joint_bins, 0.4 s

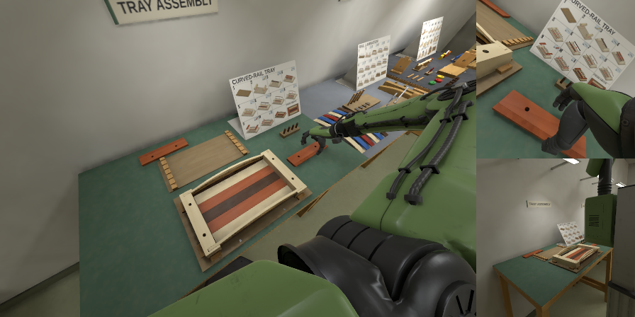R joints -53 109 77 20 101, 457 -549 48, -3 0 -100, 98 17 -3, 68, tips 15 5 124, 24 88 126, 6 88 125, -10 40 66. Torso joints 717. Base. Head -23 52. Camera 120 -30 606, 57 -24 -78, -39 -92 0

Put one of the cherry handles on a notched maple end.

128 128 127 129 128 180 128 128 128 128 128 128 128 128 128 128 128 128 127 128 128 128 128 128
